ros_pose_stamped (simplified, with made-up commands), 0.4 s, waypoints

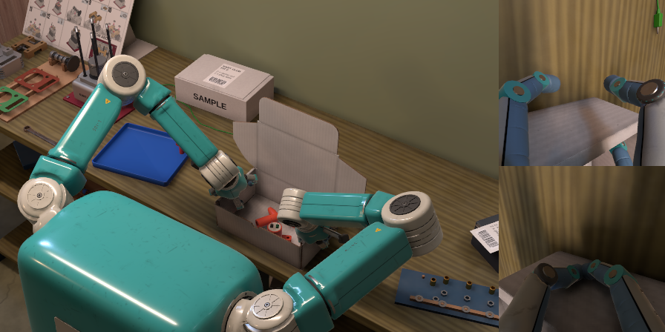R 489 -138 36, 55 -6 -83, -54 73 -41, 11, tips 0 -5 121, 5 0 122, 0 19 119, -20 0 119. L 499 122 55, 58 22 -78, 50 67 55, 62, tips 0 37 123, 36 0 124, 0 -38 123, -38 0 123. Base. Camera -624 -695 1296, 63 43 -64, 56 -83 -1
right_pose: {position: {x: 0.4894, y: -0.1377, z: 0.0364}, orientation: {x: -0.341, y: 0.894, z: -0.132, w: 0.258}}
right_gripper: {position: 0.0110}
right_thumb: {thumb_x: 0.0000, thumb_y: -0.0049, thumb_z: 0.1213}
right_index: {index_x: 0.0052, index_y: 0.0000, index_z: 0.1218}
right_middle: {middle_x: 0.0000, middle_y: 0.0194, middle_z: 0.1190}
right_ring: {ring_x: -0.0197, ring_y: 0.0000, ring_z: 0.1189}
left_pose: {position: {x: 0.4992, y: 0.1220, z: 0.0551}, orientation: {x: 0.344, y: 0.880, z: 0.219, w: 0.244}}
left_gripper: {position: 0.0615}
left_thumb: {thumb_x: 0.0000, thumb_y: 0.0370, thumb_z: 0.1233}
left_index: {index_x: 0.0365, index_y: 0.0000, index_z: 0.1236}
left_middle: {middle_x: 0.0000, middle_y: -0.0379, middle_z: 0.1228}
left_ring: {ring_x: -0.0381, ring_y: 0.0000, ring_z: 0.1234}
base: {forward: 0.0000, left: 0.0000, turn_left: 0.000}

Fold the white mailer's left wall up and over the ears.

right_pose: {position: {x: 0.4899, y: -0.1370, z: 0.0273}, orientation: {x: -0.336, y: 0.893, z: -0.143, w: 0.263}}
right_gripper: {position: 0.0000}
right_thumb: {thumb_x: 0.0000, thumb_y: 0.0211, thumb_z: 0.0975}
right_index: {index_x: -0.0311, index_y: 0.0000, index_z: 0.0825}
right_middle: {middle_x: 0.0000, middle_y: -0.0092, middle_z: 0.0991}
right_ring: {ring_x: 0.0082, ring_y: 0.0000, ring_z: 0.1007}
left_pose: {position: {x: 0.5000, y: 0.1242, z: 0.0495}, orientation: {x: 0.343, y: 0.880, z: 0.220, w: 0.242}}
left_gripper: {position: 0.0592}
left_thumb: {thumb_x: 0.0000, thumb_y: 0.0372, thumb_z: 0.1233}
left_index: {index_x: 0.0361, index_y: 0.0000, index_z: 0.1236}
left_middle: {middle_x: 0.0000, middle_y: -0.0352, middle_z: 0.1226}
left_ring: {ring_x: -0.0366, ring_y: 0.0000, ring_z: 0.1233}
